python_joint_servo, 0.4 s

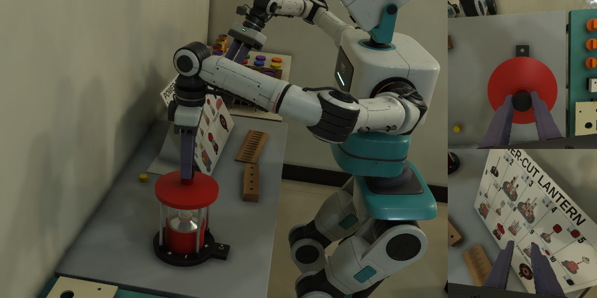R joints 113 70 -94 121 -83 69 16, 471 -221 241, 43 32 -85, 60 -80 0, 30. L joints 109 48 -97 70 -81 101 -160, 541 364 225, 0 0 -100, 5 100 0, 31. Torso joints 290. Base. Camera 475 1348 819, -1 -88 -48, -100 -3 7
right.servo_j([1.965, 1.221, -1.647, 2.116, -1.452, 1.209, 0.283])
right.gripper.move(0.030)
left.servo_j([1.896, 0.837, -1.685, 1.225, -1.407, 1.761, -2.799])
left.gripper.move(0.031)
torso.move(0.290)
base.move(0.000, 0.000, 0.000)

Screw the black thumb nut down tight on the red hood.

left.servo_j([1.890, 0.836, -1.679, 1.225, -1.411, 1.762, -2.878])
left.gripper.move(0.046)
